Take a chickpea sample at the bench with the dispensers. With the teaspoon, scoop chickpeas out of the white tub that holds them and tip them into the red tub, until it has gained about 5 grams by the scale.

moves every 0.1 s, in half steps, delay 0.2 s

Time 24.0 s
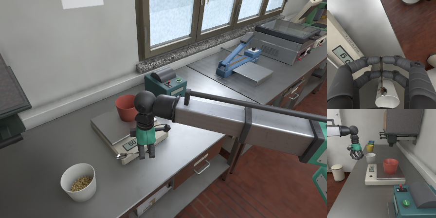C539 R482654377497600499519500402004t518490630i518510630m482509631r482491631e508592370

R475498460500532486500
R473498460498532486500
R469498463498532486500
R467496463497532484500
R465496463495532485500
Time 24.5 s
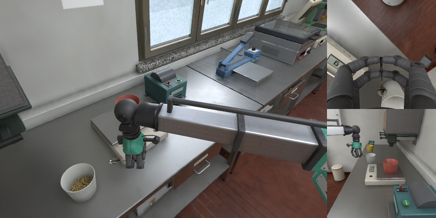C539 R476654367509600499489500401004t518490630i518510630m482509631r482491631e495592361

R466494465495532485500
R464492466495532485500
R460492466493532485500
R458490471491530485500
R457488473490530488500
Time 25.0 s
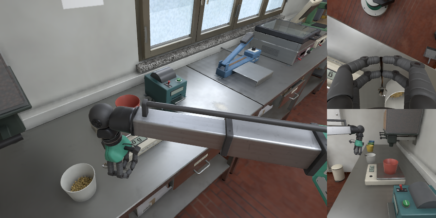C539 R466652355523597489457500410004t518490630i518510630m482509631r482491631e474593357

R455488475490532488500
R455486477489532486500
R456486479487530486500
R454484482485530486500
R453482484483530487500
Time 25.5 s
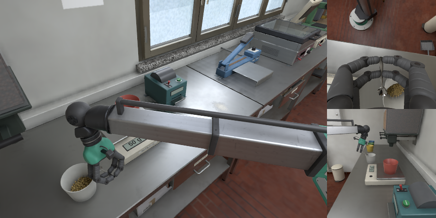C539 R454648348530591472432500427004t518490630i518510630m482509631r482491631e458592361

R451482486484530489500
R454478490484528489500
R456474493482528489500
R455474496482528491500
R455472500480528491500
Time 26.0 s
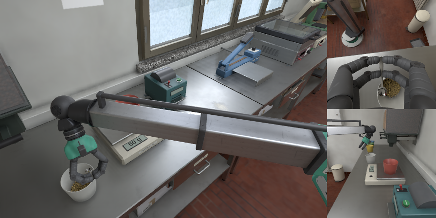C539 R441643343530582451415500448004t518490630i518510630m482509631r482491631e446593369

R456470502478528492500
R458468503479528494500
R460466505479526494500
R469468507481522495500
R475474506483518497500
